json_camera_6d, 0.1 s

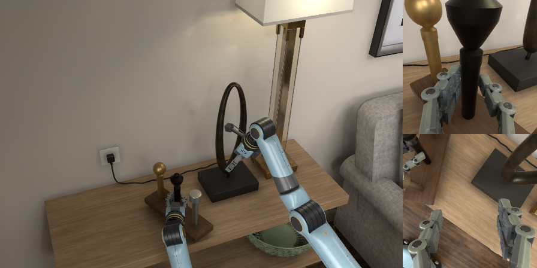R 120 102 1665, -35 51 79, 51 -60 62, 72. L -93 242 1746, 1 -44 90, 100 1 0, 25. Camera 2100, 1 -82 -58
{"right": {"position": [0.120, 0.102, 1.665], "rotation": [-0.787, -0.615, 0.048, 0.508, -0.601, 0.617], "gripper": 0.072}, "left": {"position": [-0.093, 0.242, 1.746], "rotation": [0.013, -0.899, -0.438, 1.000, 0.014, 0.000], "gripper": 0.025}}

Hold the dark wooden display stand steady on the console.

{"right": {"position": [0.120, 0.102, 1.663], "rotation": [-0.787, -0.616, 0.047, 0.508, -0.602, 0.616], "gripper": 0.072}, "left": {"position": [-0.079, 0.246, 1.733], "rotation": [0.043, -0.892, -0.451, 0.986, 0.111, -0.126], "gripper": 0.000}}
